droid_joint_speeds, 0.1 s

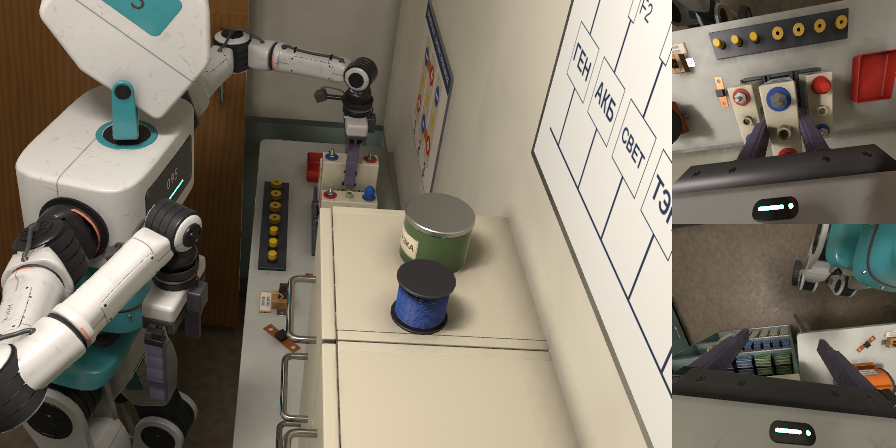R joints 113 74 -80 139 -61 105 -110, 262 -269 288, 0 0 -100, 0 100 0, 128. L joints 110 90 -108 97 90 -92 22, 373 533 169, 0 0 -100, -25 97 0, 46. Torso joints 390. Base. Camera 626 -1148 1253, -13 80 -59, 97 22 9

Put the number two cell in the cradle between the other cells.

[0.00, 0.01, 0.00, 0.00, 0.00, 0.00, -0.01, 0.00, -0.13, 0.00, -0.07, 0.02, -0.03, 0.19, 0.01, 0.72, 0.000, 0.000, 0.000, 0.00]
